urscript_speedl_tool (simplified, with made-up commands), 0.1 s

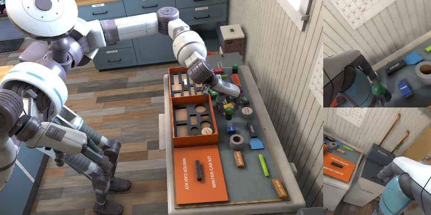R -299 601 427, 0 100 -1, 98 0 -19, 119, tips 21 -14 152, 30 130 154, 6 130 155. L 197 909 891, 4 100 0, -100 4 -4, 14, tips 22 -32 153, 24 -80 154, 8 -54 84. Base. Camera 1018, -9 69 72, 99 13 0

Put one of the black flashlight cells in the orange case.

right: speedl(in_tool([0.000, 0.000, 0.000, 0.00, 0.00, 0.00]), a=5)
right: rq_move(0)
right: set_thumb([0.000, 0.000, 0.000])
right: set_index([0.000, 0.000, 0.000])
right: set_middle([0.000, 0.000, 0.000])
left: speedl(in_tool([0.043, 0.096, -0.163, 0.04, 0.09, 0.00]), a=5)
left: rq_move(255)
left: set_thumb([0.000, 0.000, 0.000])
left: set_index([0.000, 0.000, 0.000])
left: set_middle([0.000, 0.000, 0.000])
set_base([0.000, 0.000, 0.00])
